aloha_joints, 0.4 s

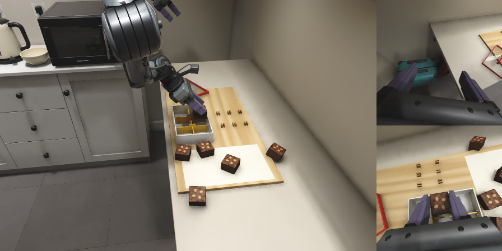R joints -1 57 -77 111 55 -50 -124, 305 -323 108, 64 -22 -74, -33 -94 0, 43. L joints 21 66 -43 84 -36 14 -136, 523 385 221, 49 -54 -68, -74 -67 0, 94. Torso joints 652. Base. Camera -89 -1013 626, 36 71 -61, 89 -45 0
[0.367, 1.147, -0.742, 1.471, -0.622, 0.239, -2.377, 1.00, -0.020, 0.989, -1.345, 1.937, 0.958, -0.874, -2.157, 0.46, 0.652, 0.000, 0.000, 0.000]

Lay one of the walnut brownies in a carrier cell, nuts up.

[0.367, 1.147, -0.742, 1.471, -0.622, 0.239, -2.377, 1.00, -0.020, 0.965, -1.343, 1.887, 0.934, -0.854, -2.128, 0.46, 0.652, 0.000, 0.000, 0.000]
